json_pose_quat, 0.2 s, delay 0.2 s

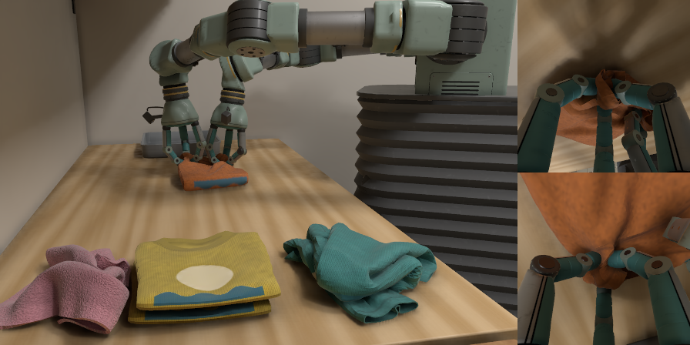R 541 115 21, 10 17 -98, 97 -26 5, 5, tips 0 -11 142, 10 6 143, -8 5 142. L 613 168 34, -14 0 -99, 41 -91 -6, 7, tips 0 11 143, 9 -5 143, -11 -5 143. Base. Camera 105 1187 289, 30 -92 -24, -95 -31 0
{"right": {"position": [0.541, 0.115, 0.021], "rotation": [0.040, -0.788, -0.608, -0.092], "gripper": 0.005, "thumb": [0.000, -0.011, 0.142], "index": [0.010, 0.006, 0.143], "middle": [-0.008, 0.005, 0.142]}, "left": {"position": [0.613, 0.168, 0.034], "rotation": [0.016, -0.975, -0.211, 0.067], "gripper": 0.007, "thumb": [0.000, 0.011, 0.143], "index": [0.009, -0.005, 0.143], "middle": [-0.011, -0.005, 0.143]}, "base": [0.000, 0.000, 0.000]}

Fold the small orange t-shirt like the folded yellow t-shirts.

{"right": {"position": [0.536, 0.117, 0.053], "rotation": [0.042, -0.787, -0.607, -0.105], "gripper": 0.020, "thumb": [0.000, 0.010, 0.129], "index": [-0.019, -0.011, 0.118], "middle": [0.019, -0.011, 0.119]}, "left": {"position": [0.609, 0.170, 0.063], "rotation": [0.020, -0.975, -0.210, 0.068], "gripper": 0.020, "thumb": [0.000, -0.010, 0.129], "index": [-0.019, 0.011, 0.118], "middle": [0.018, 0.011, 0.118]}}
